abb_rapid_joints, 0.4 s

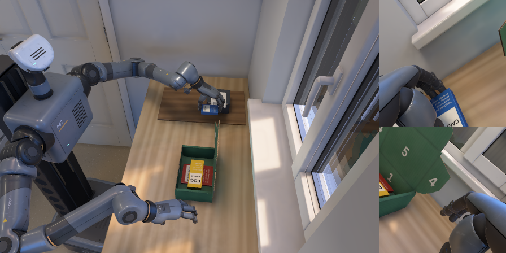R joints 28 70 -24 117 62 -52 20, 621 -235 958, 22 11 -97, 86 45 25, 94, tips 17 -8 123, 29 101 125, 6 102 124, -18 102 121. L joints 29 62 -19 111 46 -78 48, 628 323 957, 6 -7 -100, -98 -19 -4, 75, tips 16 1 124, 28 -90 125, 6 -91 125, -16 -88 121. Torso joints 579. Base. Camera 766 -642 1896, -16 65 -74, 97 24 0
T_ROB_R: MoveAbsJ [28.4,69.7,-24.0,117.2,61.6,-51.9,19.6], vmax, fine, tool0;
T_ROB_R: g_MoveTo 93.5;
T_ROB_R: Set_thumb [16.7,-8.5,123.2];
T_ROB_R: Set_index [28.5,101.0,125.2];
T_ROB_R: Set_middle [5.6,102.1,124.4];
T_ROB_R: Set_ring [-17.5,102.0,121.0];
T_ROB_L: MoveAbsJ [29.4,62.4,-18.7,110.9,46.2,-78.2,48.4], vmax, fine, tool0;
T_ROB_L: g_MoveTo 75.4;
T_ROB_L: Set_thumb [16.4,1.4,123.6];
T_ROB_L: Set_index [27.5,-90.0,124.5];
T_ROB_L: Set_middle [5.6,-91.0,124.5];
T_ROB_L: Set_ring [-16.3,-88.3,120.9];
Set_torso [578.6];
Set_base [0.0,0.0,0.0];

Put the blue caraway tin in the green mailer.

T_ROB_R: MoveAbsJ [28.4,69.7,-24.0,117.2,61.6,-51.8,19.6], vmax, fine, tool0;
T_ROB_R: g_MoveTo 93.4;
T_ROB_R: Set_thumb [16.8,-8.6,123.8];
T_ROB_R: Set_index [28.9,101.4,125.0];
T_ROB_R: Set_middle [5.6,102.4,124.5];
T_ROB_R: Set_ring [-17.9,102.2,120.9];
T_ROB_L: MoveAbsJ [34.1,55.8,-27.2,120.9,39.0,-87.7,60.2], vmax, fine, tool0;
T_ROB_L: g_MoveTo 60.5;
T_ROB_L: Set_thumb [17.2,-11.6,124.8];
T_ROB_L: Set_index [26.6,-82.8,125.1];
T_ROB_L: Set_middle [5.6,-86.6,124.3];
T_ROB_L: Set_ring [-16.1,-88.0,121.0];
